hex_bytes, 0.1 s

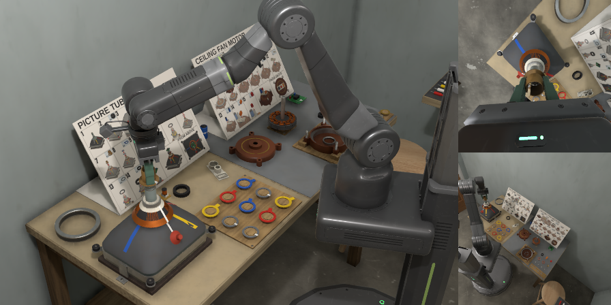R -201 936 1218, 1 100 1, -28 0 96, 34. Base. Camera 1198, 0 58 81, 100 0 0

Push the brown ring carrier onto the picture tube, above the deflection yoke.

801801883800800800C53800800800
